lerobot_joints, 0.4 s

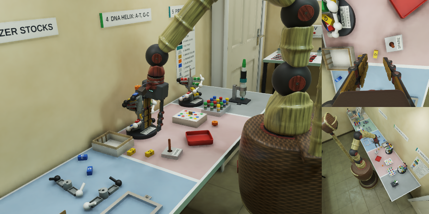R joints -9 -1 37 102 -7 35 123, 534 61 139, 13 -5 -99, -94 32 -14, 44. Torso joints 164. Base. Camera 231 1060 603, 24 -90 -35, -97 -24 -5
{"j1.pos": -8.8, "j2.pos": -1.2, "j3.pos": 37.2, "j4.pos": 101.9, "j5.pos": -6.5, "j6.pos": 35.0, "j7.pos": 122.6, "grip.pos": 33, "t1.pos": 163.9, "forward.pos": 0.0, "left.pos": 0.0, "turn_left.pos": 0.0}

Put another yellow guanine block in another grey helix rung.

{"j1.pos": -8.8, "j2.pos": 0.8, "j3.pos": 37.2, "j4.pos": 100.1, "j5.pos": -6.6, "j6.pos": 34.9, "j7.pos": 122.6, "grip.pos": 19, "t1.pos": 163.9, "forward.pos": 0.1, "left.pos": 0.3, "turn_left.pos": 0.0}
